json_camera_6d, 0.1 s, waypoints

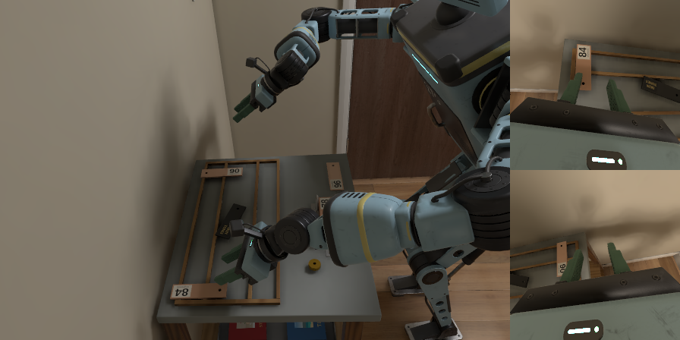R -49 -168 1223, -72 54 45, 3 -62 79, 46. L -63 206 865, -68 47 56, 20 -62 76, 46. Base. Camera 754, -9 -78 -62
{"right": {"position": [-0.049, -0.168, 1.223], "rotation": [-0.698, -0.577, -0.424, 0.031, -0.617, 0.786], "gripper": 0.046}, "left": {"position": [-0.063, 0.206, 0.865], "rotation": [-0.702, -0.629, -0.334, 0.197, -0.622, 0.758], "gripper": 0.046}, "base": [0.000, 0.000, 0.000]}

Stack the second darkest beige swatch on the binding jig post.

{"right": {"position": [-0.049, -0.168, 1.223], "rotation": [-0.699, -0.574, -0.426, 0.026, -0.616, 0.788], "gripper": 0.046}, "left": {"position": [-0.072, 0.214, 0.860], "rotation": [-0.698, -0.606, -0.381, 0.124, -0.627, 0.769], "gripper": 0.046}, "base": [0.000, 0.000, 0.000]}
